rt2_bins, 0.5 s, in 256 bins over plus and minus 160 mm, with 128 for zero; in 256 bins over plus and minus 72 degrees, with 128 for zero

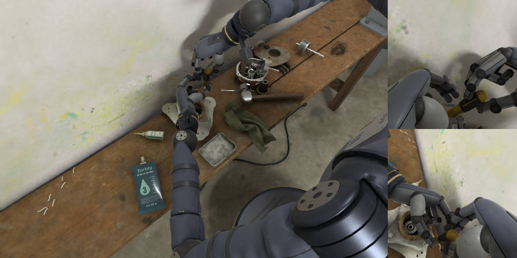R 553 12 193, 7 0 -100, 71 71 4, 14, tips 15 30 124, 24 60 126, 6 59 125, -10 43 56, -22 42 51. L 561 20 149, 11 -99 -7, -99 -11 -7, 30, tips 15 -24 125, 24 -69 125, 6 -69 125, -10 -40 66, -21 -39 60. Base. Camera 137 405 783, 41 -33 -85, -66 -75 -3

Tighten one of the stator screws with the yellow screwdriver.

0 128 131 129 134 130 32 254 128 128 128 128 128 128 128 128 128 128 128 128 128 128 128 128 128 128 128 128 128 177 128 128 128 128 128 128 128 128 128 128 128 128 128 128 128 128 128 128
